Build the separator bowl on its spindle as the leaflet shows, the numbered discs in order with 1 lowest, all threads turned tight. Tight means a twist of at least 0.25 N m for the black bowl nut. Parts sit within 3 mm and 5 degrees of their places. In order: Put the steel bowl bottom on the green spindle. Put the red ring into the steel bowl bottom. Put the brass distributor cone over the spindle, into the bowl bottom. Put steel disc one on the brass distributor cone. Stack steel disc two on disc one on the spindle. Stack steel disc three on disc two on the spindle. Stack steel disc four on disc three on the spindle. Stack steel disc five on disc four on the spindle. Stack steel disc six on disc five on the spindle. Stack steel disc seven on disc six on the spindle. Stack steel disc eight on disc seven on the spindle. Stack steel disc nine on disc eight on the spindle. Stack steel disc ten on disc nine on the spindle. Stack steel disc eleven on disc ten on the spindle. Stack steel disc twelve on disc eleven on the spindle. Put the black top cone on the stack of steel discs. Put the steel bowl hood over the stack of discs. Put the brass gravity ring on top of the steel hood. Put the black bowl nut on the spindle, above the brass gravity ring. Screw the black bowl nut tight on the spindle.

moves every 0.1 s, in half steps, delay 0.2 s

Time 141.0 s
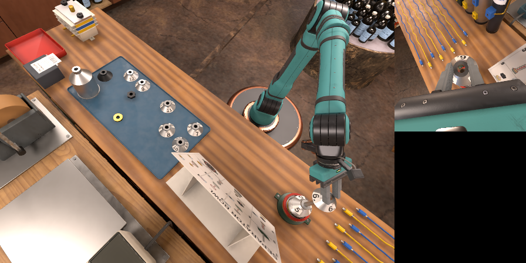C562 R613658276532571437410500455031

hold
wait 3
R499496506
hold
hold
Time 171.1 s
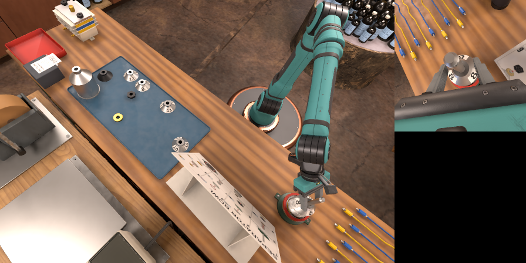C562 R613686276528577442410500456054

R436490596
R416494603
R404500602
R397506597
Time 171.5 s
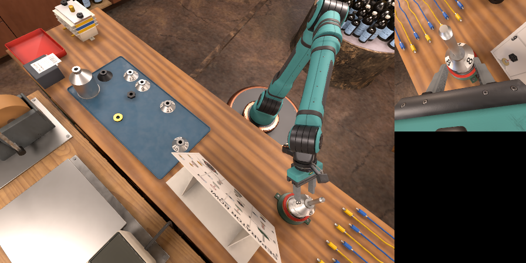C562 R607685286529576442410500456054

R391510594
R389508591
R389510591
R389510591
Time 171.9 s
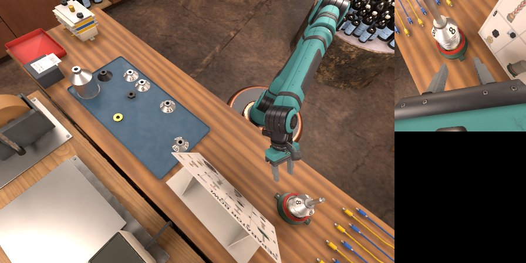C562 R590686302529576442410500456054

R391510591502502500500
R391510591
R389510591
R389510591
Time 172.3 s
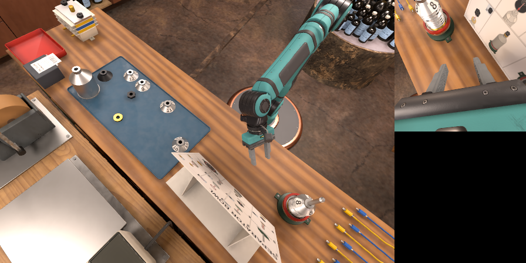C562 R571688318529576442410500456054

R390510591500502502500
R389510591
R390510592
R389510590502502500500
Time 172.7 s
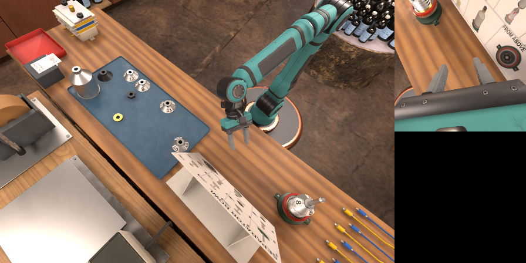C562 R553690333529576442410500456054

R389510591
R389512591
R389510591
R389510591
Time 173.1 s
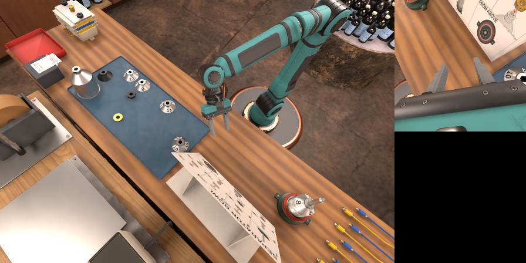C562 R534691348528576441410500457054

R389510591
R389510591500502500500
R389512591
R389510591
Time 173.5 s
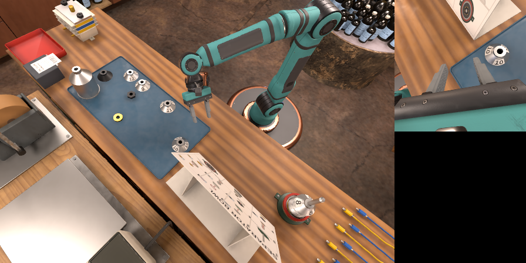C562 R515693363528576442410500457054

R390510589
R390510589
R390512589502502500500
R390512589
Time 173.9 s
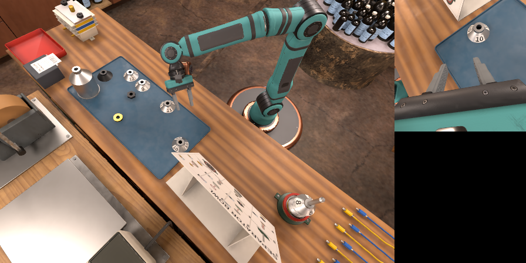C562 R496695379527576441409500458054

R390510590
R391510588
R393510588
R393510588500502502500
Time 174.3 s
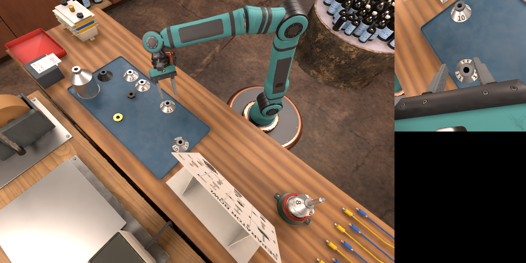C562 R477697394527576441409501459054

R393510588
R398514585
R405522579
R429530558
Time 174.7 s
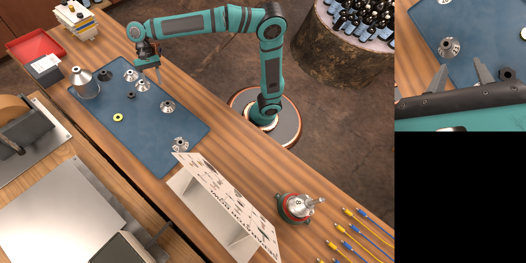C562 R458699410527576441409500459054

R456534538
R482526516
R495514505
hold
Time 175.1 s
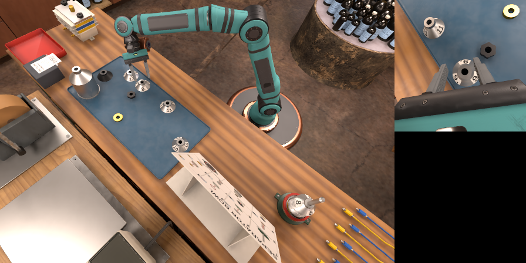C562 R444704421526576441409500459054

hold
hold
hold
hold
hold
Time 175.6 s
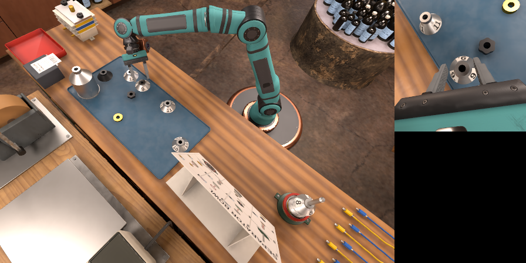C562 R443706422526576441409500459054

R505498497
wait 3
R502504498
R502514498
R502520498
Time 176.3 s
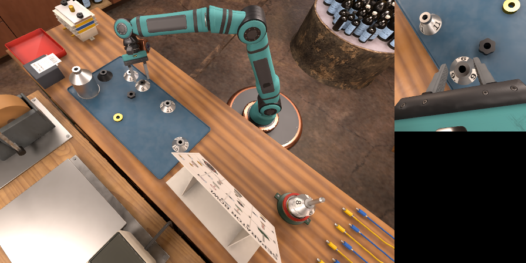C562 R444706421526576441409500459054

R502520498
hold
R502504498
hold
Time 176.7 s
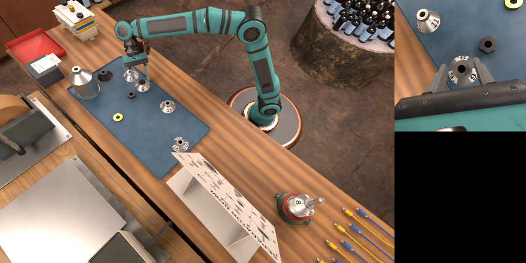C562 R443710421526576441409500459054

R502498500500500500460
R502498500500500500460
R502496500500500500460
R502496500500500500469
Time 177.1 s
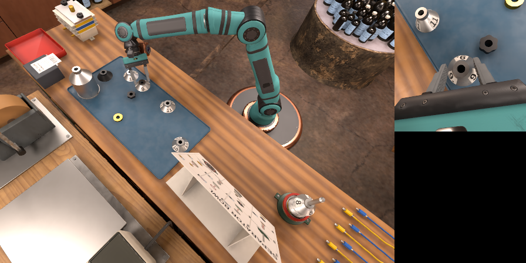C562 R443711421526576441409500459051

R502492498
R504472499
R509448495
R525422481
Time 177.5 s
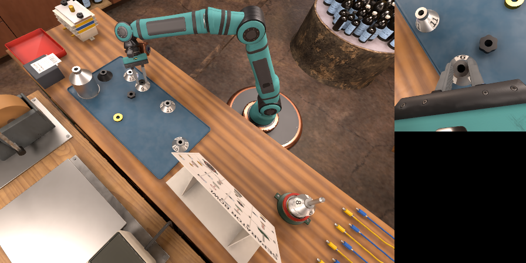C562 R443710421526576441409500459031

R546410464
R571420442
R590438424498500500500
R601456415
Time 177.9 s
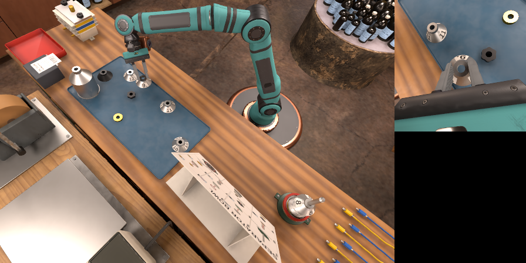C562 R448698417526576441409500459031

R605464412
R605468412498498498500
R605468412
R606468412
